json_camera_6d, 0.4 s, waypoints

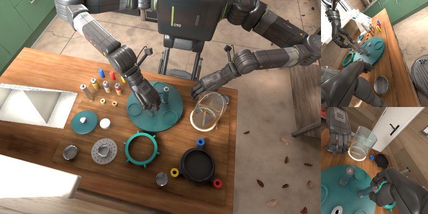R -39 -14 707, -2 45 89, 74 61 -29, 15, tips 14 32 124, 24 63 126, 5 61 125, -10 40 60, -21 40 55. L 209 -78 816, -1 45 89, 98 -17 10, 96, tips 15 12 123, 21 -106 124, 4 -106 125, -13 -107 122, -28 -104 102. Base. Camera 755, 1 -45 -89
{"right": {"position": [-0.039, -0.014, 0.707], "rotation": [0.675, -0.654, 0.341, 0.738, 0.610, -0.290], "gripper": 0.015, "thumb": [0.014, 0.032, 0.124], "index": [0.024, 0.063, 0.126], "middle": [0.005, 0.061, 0.125], "ring": [-0.010, 0.040, 0.060], "little": [-0.021, 0.040, 0.055]}, "left": {"position": [0.209, -0.078, 0.816], "rotation": [-0.191, -0.879, 0.437, 0.981, -0.165, 0.097], "gripper": 0.096, "thumb": [0.015, 0.012, 0.123], "index": [0.021, -0.106, 0.124], "middle": [0.004, -0.106, 0.125], "ring": [-0.013, -0.107, 0.122], "little": [-0.028, -0.104, 0.102]}, "base": [0.000, 0.000, 0.000]}

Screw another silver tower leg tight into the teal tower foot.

{"right": {"position": [-0.039, -0.014, 0.707], "rotation": [0.984, -0.155, 0.093, 0.180, 0.884, -0.432], "gripper": 0.000, "thumb": [0.018, 0.057, 0.114], "index": [0.022, 0.047, 0.120], "middle": [0.006, 0.049, 0.119], "ring": [-0.010, 0.041, 0.058], "little": [-0.021, 0.041, 0.052]}, "left": {"position": [0.209, -0.077, 0.816], "rotation": [-0.195, -0.877, 0.439, 0.981, -0.168, 0.099], "gripper": 0.096, "thumb": [0.015, 0.012, 0.123], "index": [0.021, -0.106, 0.124], "middle": [0.004, -0.106, 0.125], "ring": [-0.013, -0.107, 0.122], "little": [-0.028, -0.104, 0.102]}, "base": [0.000, 0.000, 0.000]}
